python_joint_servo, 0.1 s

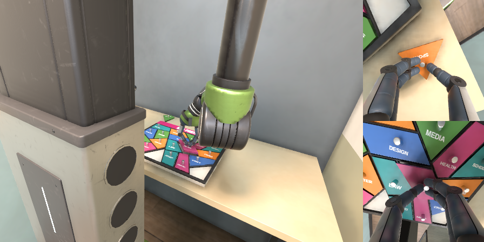R joints -23 -6 98 39 -92 91, 370 -25 860, 1 -1 -100, 39 -92 1, 0, tips 0 -7 146, 12 9 147, -12 10 147. L joints 16 -20 106 -35 -108 -62, 265 335 839, 0 0 -100, -75 66 0, 12, tips 0 15 146, 12 -15 147, -12 -14 147. Torso joints 744. Base. Camera -284 -296 1267, 83 40 -40, 46 -88 8
right.servo_j([-0.398, -0.105, 1.712, 0.685, -1.599, 1.589])
right.gripper.move(0.000)
right.move_thumb(0.000, -0.007, 0.146)
right.move_index(0.012, 0.009, 0.147)
right.move_middle(-0.012, 0.010, 0.147)
left.servo_j([0.275, -0.348, 1.858, -0.603, -1.878, -1.075])
left.gripper.move(0.012)
left.move_thumb(0.000, 0.015, 0.146)
left.move_index(0.012, -0.015, 0.147)
left.move_middle(-0.012, -0.014, 0.147)
torso.move(0.744)
base.move(0.000, 0.000, 0.000)

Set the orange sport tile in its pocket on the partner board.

right.servo_j([-0.404, -0.102, 1.684, 0.676, -1.577, 1.578])
right.move_thumb(0.000, -0.004, 0.144)
right.move_index(0.012, 0.006, 0.146)
right.move_middle(-0.012, 0.007, 0.146)
left.servo_j([0.275, -0.344, 1.824, -0.598, -1.852, -1.056])
left.gripper.move(0.002)
left.move_thumb(0.000, 0.009, 0.146)
left.move_index(0.012, -0.010, 0.147)
left.move_middle(-0.012, -0.008, 0.147)
